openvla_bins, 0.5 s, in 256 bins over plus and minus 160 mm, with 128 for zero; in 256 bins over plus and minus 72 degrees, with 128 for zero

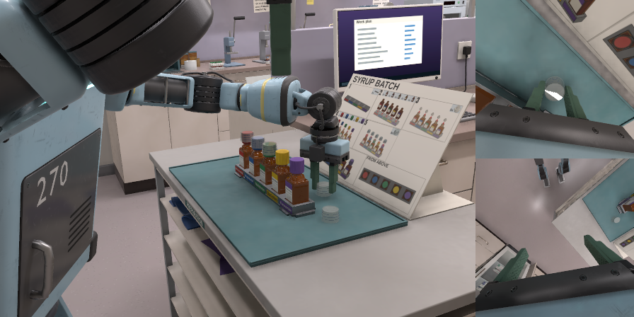R 52 -120 543, 5 95 31, 9 -31 95, 110. L 215 68 1126, 5 95 31, 77 16 -62, 37. Base. Camera 457, -5 -95 -31

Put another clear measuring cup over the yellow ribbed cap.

128 128 128 128 128 128 255 113 52 101 128 128 128 71 128 128 128
